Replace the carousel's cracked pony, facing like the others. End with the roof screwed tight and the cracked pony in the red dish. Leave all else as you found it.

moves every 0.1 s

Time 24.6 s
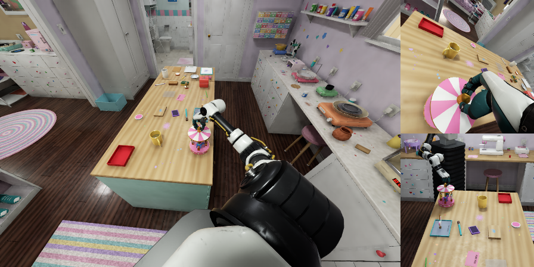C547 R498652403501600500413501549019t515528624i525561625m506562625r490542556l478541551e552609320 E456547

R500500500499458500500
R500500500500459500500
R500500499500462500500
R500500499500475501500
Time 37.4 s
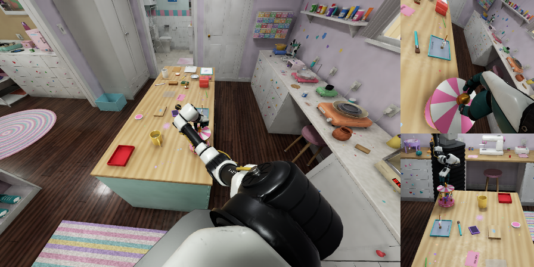C547 R498652403498600500570501571032t515523624i524570625m506570625r490540566l478539559e517619314 E456547

R499500498499552498500t500505500i500496500m500495500
R499500497499544499500m500495500
R499500498499538499500t500501500i500496500m500495500
R500500498499529500500t500498500i500496500m500495500
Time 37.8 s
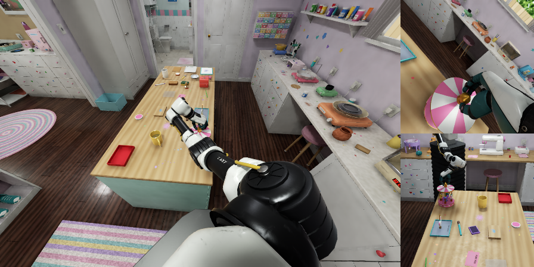C547 R498652403499600501599500514024t515526624i524566625m506565626r490540566l478539559e501604323 E456547

Ri500496500m500497500
R500500497500502500500i500496500m500499499
R499500498500496500500i500496500
R499500498500489500500t500502500i499500500m500498499
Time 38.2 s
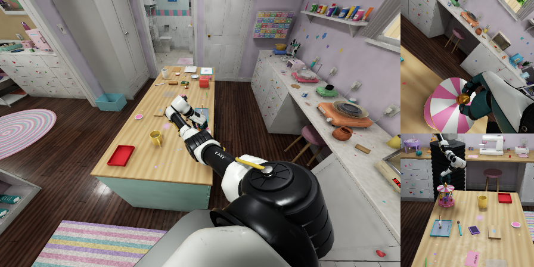C547 R498652403499600500600501504024t515524624i524563625m506565626r490540566l478539559e499600325 E456547

R499500499500476500500t501508498i499498499m500495498r500500499
R500501499500466500500t501514497i498494498m500492497r500500497l501500497
R500500499500458500500t501517495i499492497m500490496
R500500499500451500500r500500497
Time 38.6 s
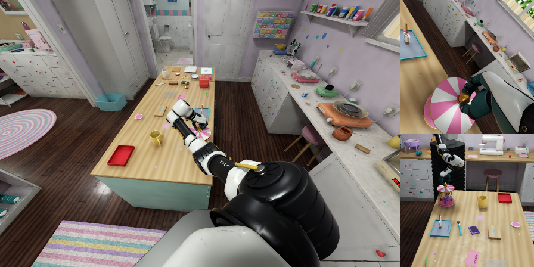C547 R498652403499600500589501546020t516528624i523563625m507563625r490540563l479539557e508613318 E456547

R499500499500445500500i499492498m499491497r500500497l501501498
R500500499501443500500t500515496l501501498
R500500499501443500500r500500497l500500498
R499500499500444500500l500500498
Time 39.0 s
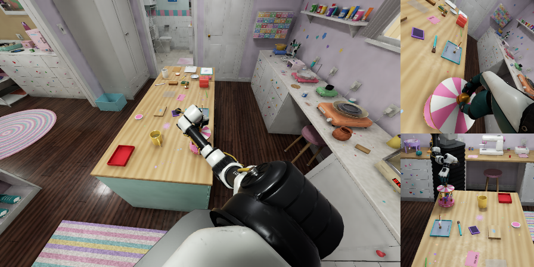C547 R498652403500600500530500595019t516528624i524562625m506562625r490540560l479540555e529622310 E456547

R499500499500443500500r500501497l500500498
R499500499499443501500
R499500499499445501500r500501498l500501498
R500500499499450501500
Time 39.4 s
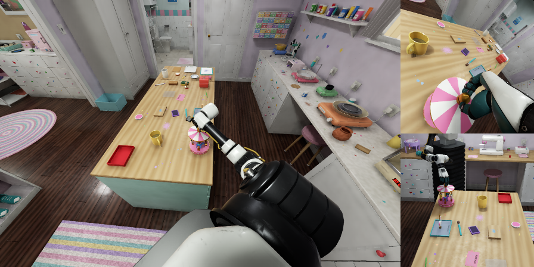C547 R498652403501600500452501588019t516528624i524562625m506562625r490541558l479540552e549617313 E456547

R500500499500453501500
R500500499499455501500r499501499l500501499
R500500499499456501500
R500500500499457501500
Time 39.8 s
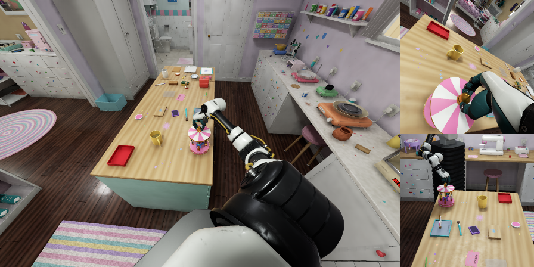C547 R498652403501600500409501541019t516528624i524562625m506562625r490542556l478542551e551608322 E456547

R500500500499459501500t499515496r500502499
R500500500500460500500
R499500499500468500500
R499500499500484500500
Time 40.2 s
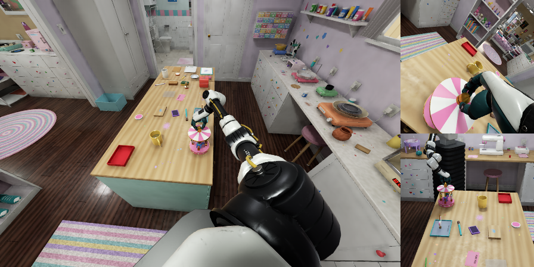C547 R498652403500600500401500488019t516528624i524562625m506562625r490543556l478542551e536600331 E456547

hold
hold
R500500499500501499500t499512497i499495498m500494498
R500500499500503499500t500504499i500498499m500498499
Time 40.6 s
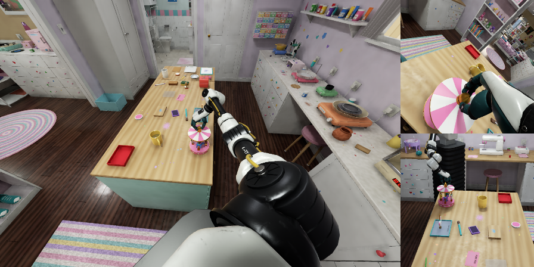C547 R498652403500600500401500484019t516527624i524562625m506562625r490543555l478542551e535599332 E456547

R500500499500506500500t500499500i500501500m500501500
R500500499500510500500t500497500i500503500m500503500
R500500500500523500500t500495500i500505500m500505500
R501501500500536499500t500495500i500508500m500507500r500498504l500498504
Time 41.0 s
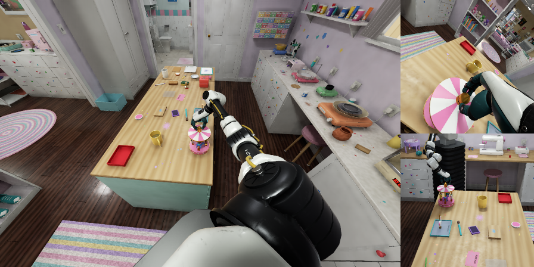C547 R498652403501600500400501502026t516524624i524565625m506566625r490543555l478542551e541603329 E456547

R500501498500544500500t500498500i500505500m500505500l500499503
R499500498500545501500t500501500r500498507l501498505
R498500498500545501500r500500504
R499501499500546500500r500500504l500500502
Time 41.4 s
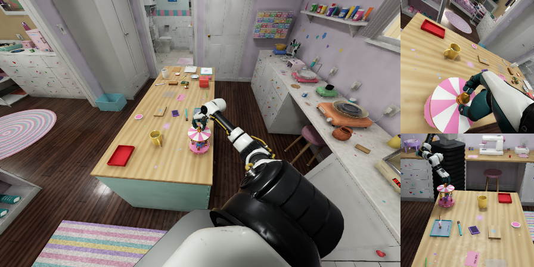C547 R498651403500600499420501560033t516523624i524570625m506570625r490541562l479539556e553610319 E456547

R499501499501547500500r500500502l500500502
R500501499501550500500r500500502l501499502
R500501499500554500500r500500502l501499503
R500501500500556499500
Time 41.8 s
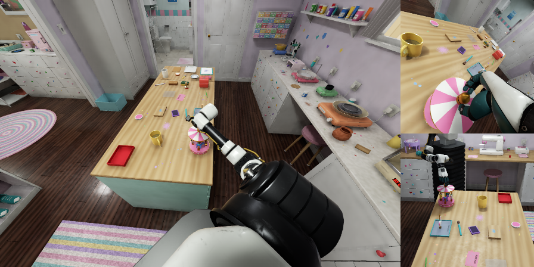C547 R498651403499600500478500597032t516523624i524570625m506570625r490541565l479539558e545619311 E456547

R499501500500557499500r500499501
R499501499499557499500
R499502498499557499500
R499501498499557499500
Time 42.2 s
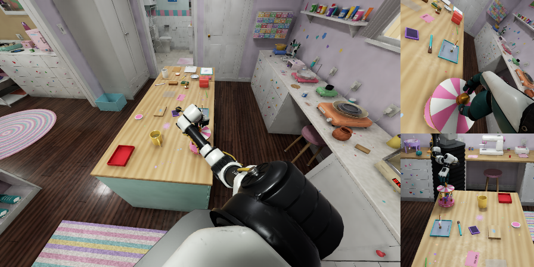C547 R498652403498600500554501584032t516523624i524570625m506571625r490540566l479539560e522621312 E456547

R499501498499557499500m500499500
R499500498499552499500t499504500i500496500m500495500
R499500497499543498500
R499500498499538499500t500504500i500496500m500495500
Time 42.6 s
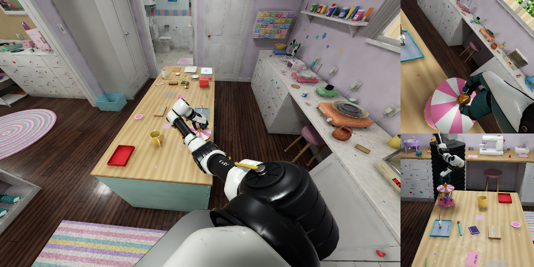C547 R498652403499600501596501527027t515525624i524567625m506567625r490540566l479539560e504608321 E456547

R499499498499529500500t500499500i500496500m500495500
R500499498499514500500i500496500m500495500
R500500498499502500500i500496500m500499499
R500500498500497500500i500495500
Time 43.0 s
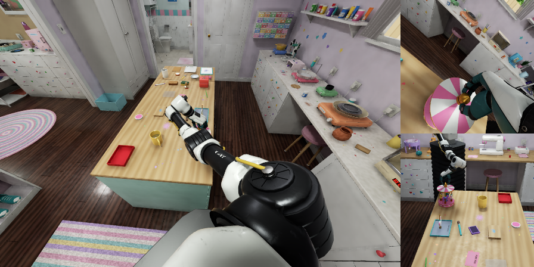C547 R498652403499600500600501502024t515525624i524563625m506564626r490540566l479539560e499599326 E456547

R499500499500489500500t501503500i500499500m500497499
R499500499500476500500t501510498i499497498m500493498r500500499l500501499
R499501499500466500500t502515496i498494497m500491497r500500497l501500497
R500500499501458500500t501511497i499495498m500493497l501500497
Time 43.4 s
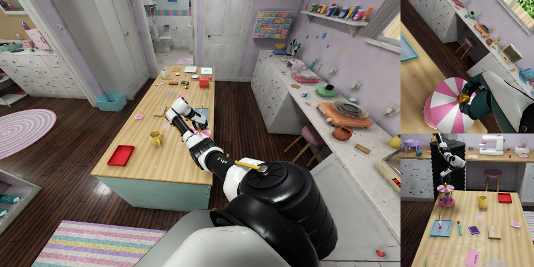C547 R498652403499600499595501531020t516527624i524562625m506563625r490540565l479539558e505609320 E456547

R500500499501450500500t500510498i499495499r500500497l501500497
R500500499500444500500m500494498r500500497l500500497
R500500499500443500500r500500497
R499500499500443500500t499513496i499494498m500493497r500500497l500500498
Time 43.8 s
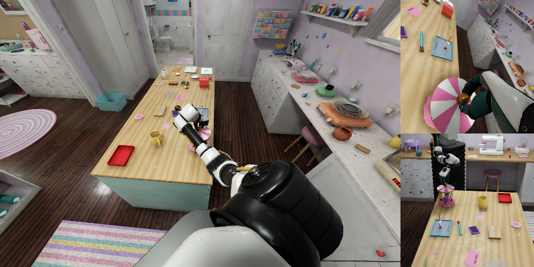C547 R498652403500600499548501588020t516527624i524562625m506562625r490540561l479539555e523621312 E456547

R499500499500443500500t499514496i499493498m500492497r500501497l500501498
R499500499500443501500t499515496
R499500499500443501500m500491497r500501498l500501498
R500500499500446501500
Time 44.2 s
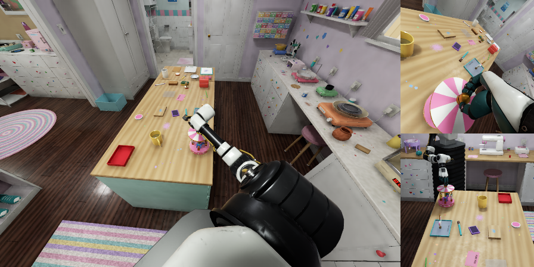C547 R498652403501600500469501595019t516528624i524562625m506562625r490541558l479540552e545619312 E456547

R500500499500450501500
R500500499499453501500r499501499l500501499
R500500499499456501500
R500500499499456501500
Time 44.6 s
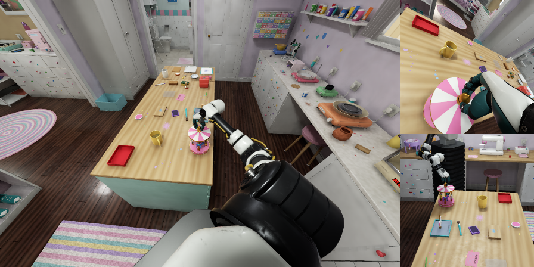C547 R498652403501600500416501555019t515528624i524562625m507562625r490542557l478541551e552610319 E456547

R500500499499457500500r500502499l500501500
R500500500499458500500
R500500500500460500500
R499500499500469501500
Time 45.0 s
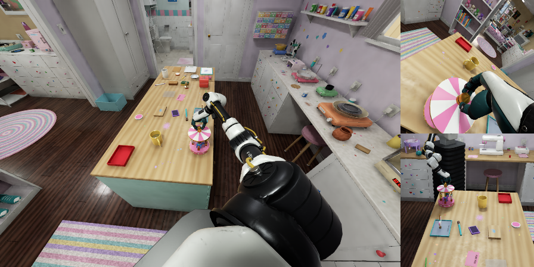C547 R498652403501600500400501498019t516528624i524562625m507562625r490543556l478542551e540602329 E456547

R499500499500484500500
hold
R500500499
R500500499500500500500
Rt498515495i499494498m499491496
hold
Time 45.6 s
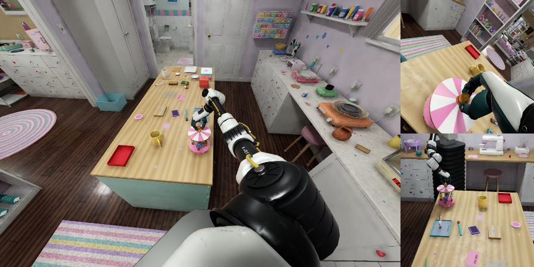C547 R498652403500600500401500484019t516527624i524562625m506562625r490543556l478542551e535599332 E456547

Rt498511497i499496499m499493497
R499500499500502500500t500504499i500499499m500498499
R499500499500503500500t500499500i500501500m501501500
R500500499500505500500t500497500i500503500m501503500
R500500499500510499500t500496500i500505500m500505500
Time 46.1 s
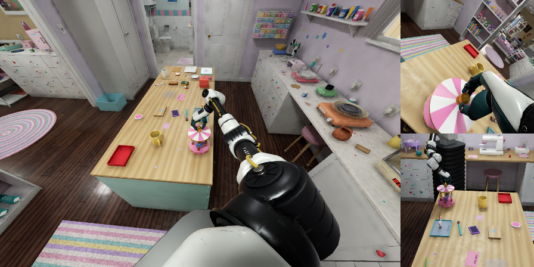C547 R497651403500600500401500488023t516525624i524563625m507564625r490543556l478542551e536600331 E456547

R501500500500523499500t500496500i500507500m500508500r500498503l501498503
R501501499500536500500t500499500m500506500r500496505l500499503
R500501498500544500500m500503500r500499505l501498505
R499500498500545501500r500500503l500499503
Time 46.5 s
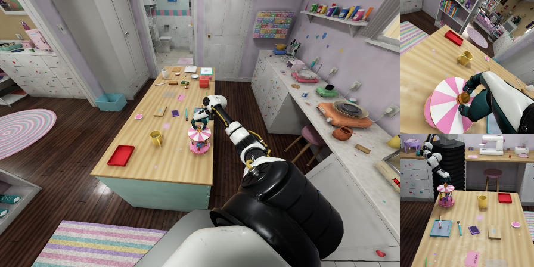C547 R498652403501600500403501524033t515522624i524570625m507571625r490540560l478541554e549607323 E456547

R498500499501545501500r500500502
R499501499501546500500r500500502l500500502
R499501499500547500500r500500502
R500501499500550500500r500500502
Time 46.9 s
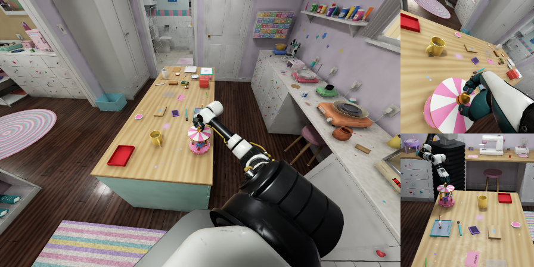C547 R498651403500600499444500583033t516523624i524570625m506571625r490541563l478540557e551615315 E456547

R500501499500553500500r500500502l501500502
R499502499500556499500r500500502
R499501500500557499500
R499501499499557499500
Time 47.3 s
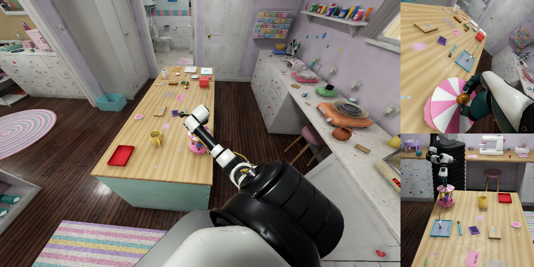C547 R498651403499600500517500599033t516523624i524570625m506571625r490541565l479540559e533622310 E456547

R499501499499558499500
R499501498499557499500
R499501498499557499500m500499500
R499500498499551498500t499504500i500496500m500495500
